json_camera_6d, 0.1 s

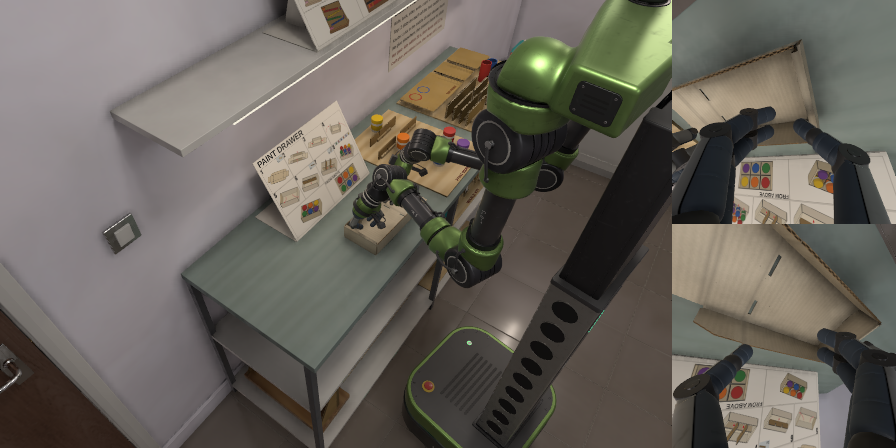R 174 -105 1591, -36 76 54, 1 58 -81, 71, tips 0 -44 146, 12 44 147, -12 45 147. L 95 -2 1517, 3 43 90, -88 44 -17, 20, tips 0 19 145, 12 -18 147, -12 -18 147. Base. Camera 2062, -2 -68 -74
{"right": {"position": [0.174, -0.105, 1.591], "rotation": [0.934, 0.283, 0.219, 0.014, 0.583, -0.812], "gripper": 0.071, "thumb": [0.000, -0.044, 0.146], "index": [0.012, 0.044, 0.147], "middle": [-0.012, 0.045, 0.147]}, "left": {"position": [0.095, -0.002, 1.517], "rotation": [0.474, 0.789, -0.391, -0.880, 0.442, -0.174], "gripper": 0.020, "thumb": [0.000, 0.019, 0.145], "index": [0.012, -0.018, 0.147], "middle": [-0.012, -0.018, 0.147]}, "base": [0.000, 0.000, 0.000]}

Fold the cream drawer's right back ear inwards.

{"right": {"position": [0.172, -0.108, 1.590], "rotation": [0.891, 0.448, 0.077, -0.185, 0.512, -0.839], "gripper": 0.050, "thumb": [0.000, -0.032, 0.146], "index": [0.012, 0.032, 0.147], "middle": [-0.012, 0.033, 0.147]}, "left": {"position": [0.105, -0.010, 1.524], "rotation": [0.278, 0.875, -0.396, -0.959, 0.279, -0.056], "gripper": 0.020, "thumb": [0.000, 0.019, 0.145], "index": [0.012, -0.018, 0.147], "middle": [-0.012, -0.018, 0.147]}, "base": [0.000, 0.000, 0.000]}
